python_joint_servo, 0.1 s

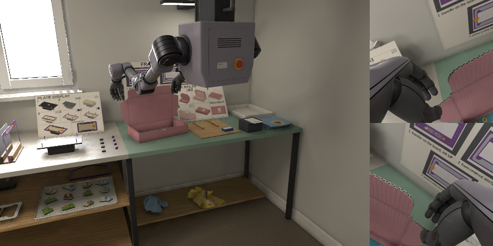R joints 54 -3 53 8 -74 6, 738 -199 259, -6 21 -98, 100 1 -6, 20, tips 15 30 124, 22 65 125, 5 65 125, -12 65 121, -32 65 110. L joints 54 -3 54 7 -74 6, 737 198 259, -6 -21 -98, -100 1 6, 18, tips 15 -31 124, 22 -64 125, 5 -64 125, -12 -65 122, -32 -66 110. Torso joints 589. Base. Camera -992 759 610, 82 -49 -29, -52 -86 -2
right.servo_j([0.950, -0.052, 0.933, 0.133, -1.288, 0.101])
right.gripper.move(0.020)
right.move_thumb(0.015, 0.030, 0.124)
right.move_index(0.022, 0.065, 0.125)
right.move_middle(0.005, 0.065, 0.125)
right.move_ring(-0.012, 0.065, 0.121)
right.move_little(-0.032, 0.065, 0.110)
left.servo_j([0.943, -0.057, 0.945, 0.121, -1.290, 0.107])
left.gripper.move(0.018)
left.move_thumb(0.015, -0.031, 0.124)
left.move_index(0.022, -0.064, 0.125)
left.move_middle(0.005, -0.064, 0.125)
left.move_ring(-0.012, -0.065, 0.122)
left.move_little(-0.032, -0.066, 0.110)
torso.move(0.589)
base.move(0.000, 0.000, 0.000)

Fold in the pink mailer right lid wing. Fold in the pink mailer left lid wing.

right.servo_j([0.931, -0.058, 0.911, 0.129, -1.246, 0.098])
right.gripper.move(0.015)
right.move_thumb(0.015, 0.033, 0.125)
right.move_index(0.022, 0.061, 0.126)
right.move_middle(0.005, 0.061, 0.126)
right.move_ring(-0.012, 0.061, 0.121)
right.move_little(-0.031, 0.061, 0.110)
left.servo_j([0.926, -0.064, 0.921, 0.115, -1.248, 0.105])
left.gripper.move(0.013)
left.move_thumb(0.015, -0.032, 0.124)
left.move_index(0.022, -0.061, 0.125)
left.move_middle(0.005, -0.060, 0.125)
left.move_ring(-0.012, -0.061, 0.122)
left.move_little(-0.031, -0.061, 0.110)
